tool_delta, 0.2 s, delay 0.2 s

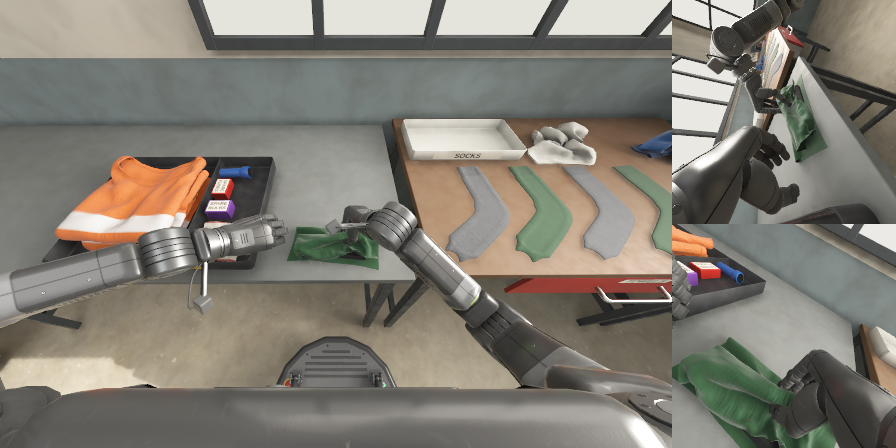R 29 525 332, -21 98 -2, -16 -2 99, 2, tips 18 28 123, 22 47 125, 5 43 123, -12 49 120, -27 49 109. L -167 481 293, 0 81 59, -98 12 -17, 35, tips 15 -22 124, 21 -72 125, 4 -72 125, -12 -72 122, -28 -74 109. Base. Head 0 52. Camera 561, 0 82 58, 100 0 0

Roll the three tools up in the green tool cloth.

R498499503500507500498t502540482i496476487m501493496r500500500l500500500 L500500500500500500499t500500500i500500500r500500500l500500500 B500500500
